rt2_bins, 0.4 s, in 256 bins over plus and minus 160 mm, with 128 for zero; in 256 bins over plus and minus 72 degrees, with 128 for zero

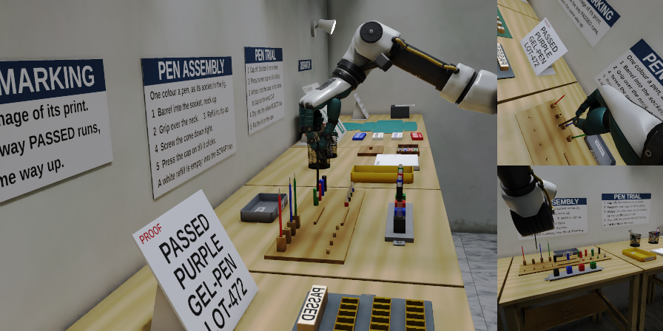R 602 -249 219, 8 4 -100, 81 57 9, 0, tips 15 39 124, 16 57 125, 6 44 71, -10 41 63, -22 39 58. Base. Camera 381 800 394, 33 -92 -20, -94 -33 -5

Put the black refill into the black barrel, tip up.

0 64 97 155 128 128 148 255 128 128 128 128 128 128 128 128 128 128 128 128 128 128 128 128 128 128
